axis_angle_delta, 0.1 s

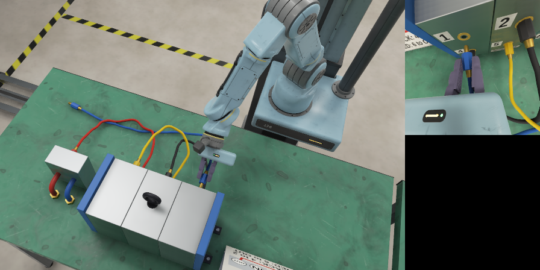R 535 -192 133, 81 2 -58, 1 -100 -1, 17. Base. Camera 965 -96 1069, -51 -13 -85, -34 94 6

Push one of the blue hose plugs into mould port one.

position: 1.1 0.3 0.0; rotation: -0.22 0.22 0.95 0.1; gripper: 0.0
base: 0.0 0.0 0.0
